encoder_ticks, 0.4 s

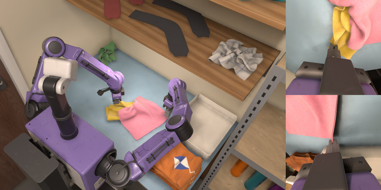R joints 111 21 50 69 -22 -95 -25, 569 -162 55, -21 1 -98, 98 -5 -21, 3. L joints 140 17 36 114 -39 -60 36, 448 122 66, 7 8 -99, -66 -75 -11, 3. Torso joints 642. Base. Camera -196 -507 1189, 53 37 -76, 61 -79 4
3311,2287,2622,2833,1796,965,1764,3,3641,2242,2456,3348,1603,1366,2459,3,642,0,0,2048

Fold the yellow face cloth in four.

3395,2341,2633,2944,1741,1001,1805,2,3620,2368,2492,3270,1672,1204,2187,0,642,0,0,2048
